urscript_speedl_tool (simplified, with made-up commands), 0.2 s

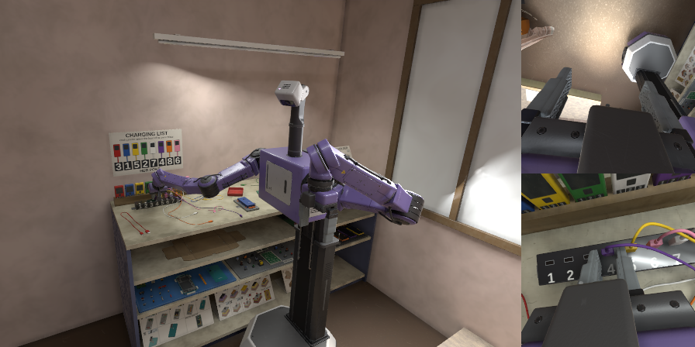R -586 696 1686, -33 76 55, 85 0 52, 23. L 167 403 776, 0 100 0, -50 0 87, 94. Base. Camera 753, 1 30 95, 100 -4 0

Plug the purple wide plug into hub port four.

right: speedl(in_tool([0.000, 0.000, 0.000, 0.00, 0.00, 0.00]), a=5)
right: rq_move(174)
left: speedl(in_tool([0.000, 0.000, 0.000, 0.00, 0.00, 0.00]), a=5)
left: rq_move(0)
set_base([0.000, 0.000, 0.00])
